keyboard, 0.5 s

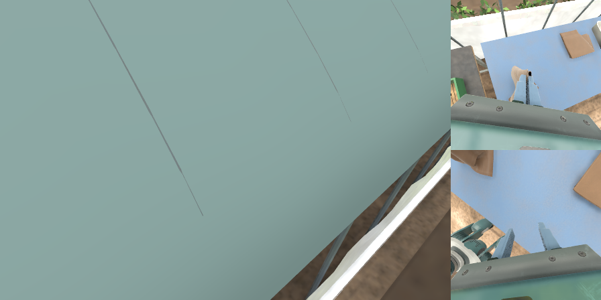R 54 792 1220, 28 94 20, -6 23 -97, 50. L 506 579 1462, 9 82 -57, -99 0 -16, 3. Base. Camera 1065, 1 66 75, 100 -2 0

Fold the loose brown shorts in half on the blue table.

R> a7 f17 w20 k4 q8 l13 L> a32 r42 s13 k12 e14 j2 x3
